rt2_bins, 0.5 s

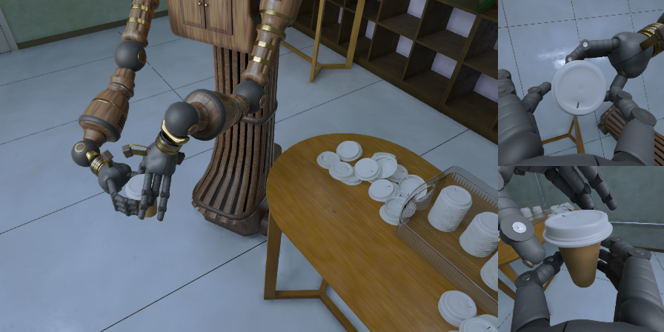R 685 121 149, 16 98 -14, 99 -16 1, 48, tips 0 -34 145, 23 32 147, 0 32 147, -23 31 147. L 679 132 194, 29 -41 -87, -71 -70 10, 93, tips 0 56 145, 23 -100 131, 0 -54 147, -23 -101 130. Camera 1151 674 898, -65 -33 -69, -46 89 1

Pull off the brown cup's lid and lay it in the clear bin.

0 128 128 128 128 128 128 187 128 123 129 128 131 128 128 130 129 128 130 128 129 129 133 145 116 128 67 128 128 128 128 128 128 128 128 128 128 128 128
